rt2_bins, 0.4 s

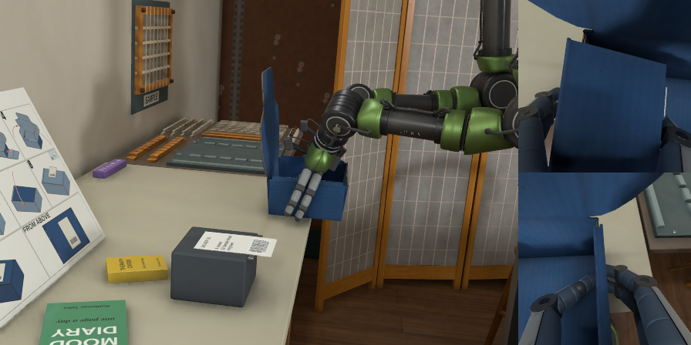R 477 -123 826, 57 -10 -82, 2 -99 13, 3, tips 0 -17 141, 12 3 145, -12 2 145. L 464 87 821, 36 6 -93, 5 -100 -5, 118, tips 0 68 146, 12 -65 147, -12 -68 146. Base. Camera 377 1386 1209, 13 -96 -24, -99 -14 6

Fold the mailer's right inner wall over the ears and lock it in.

0 128 125 130 164 128 129 255 128 128 128 128 128 128 128 128 127 128 128 128 128 128 128 18 128 128 128 128 128 128 128 128 128 128 128 128
